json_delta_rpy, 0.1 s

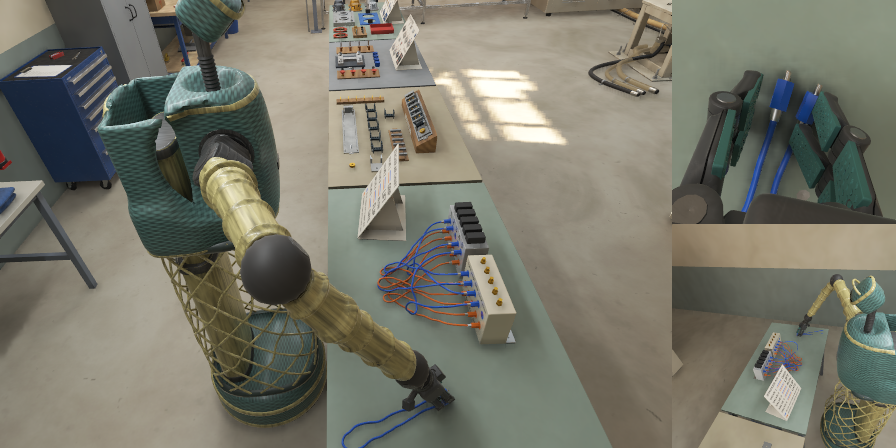R 591 -643 29, 44 15 -89, 35 -94 1, 44. Base. Camera 307 -1196 1141, 4 76 -65, 99 -10 -5

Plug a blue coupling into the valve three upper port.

{"arm": {"position": {"x": 0.1, "y": -0.7, "z": -0.5}, "grip": 0.38}}
